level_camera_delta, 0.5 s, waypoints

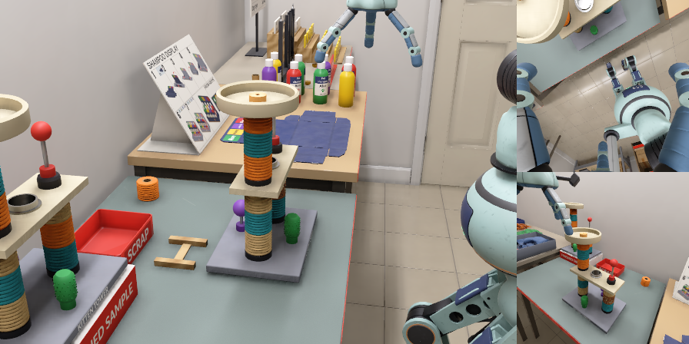R 205 254 1108, -1 100 0, 94 1 33, 142, tips 0 -99 135, 86 50 135, -86 49 135. Base. Camera 706, 0 40 92, 100 0 0

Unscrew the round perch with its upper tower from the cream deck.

R496501500500500499500t500500500i500500499m500500499 B617544499
